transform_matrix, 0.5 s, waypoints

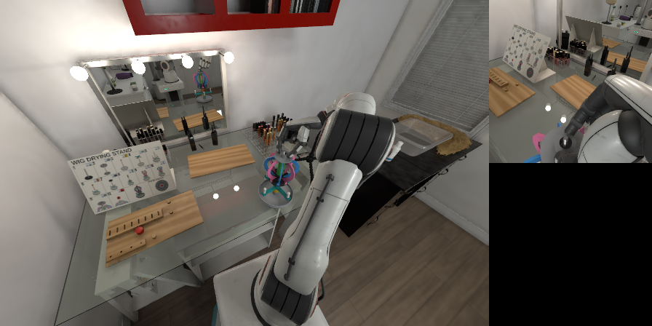R 489 -240 326, -23 45 -86, 87 49 2, 14, tips 21 42 176, 22 90 178, 9 64 89, -15 61 79, -32 60 72. Base. Camera 19 127 802, 68 -25 -69, -34 -94 0
matrix: -0.432 0.872 -0.229 0.489 0.749 0.488 0.448 -0.240 0.503 0.022 -0.864 0.326; gripper: 0.014; thumb: 0.021 0.042 0.176; index: 0.022 0.090 0.178; middle: 0.009 0.064 0.089; ring: -0.015 0.061 0.079; little: -0.032 0.060 0.072
base: 0.000 0.000 0.000

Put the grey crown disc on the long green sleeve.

matrix: -0.432 0.872 -0.228 0.489 0.750 0.488 0.446 -0.240 0.500 0.021 -0.866 0.322; gripper: 0.001; thumb: 0.021 0.041 0.176; index: 0.022 0.089 0.178; little: -0.031 0.060 0.072
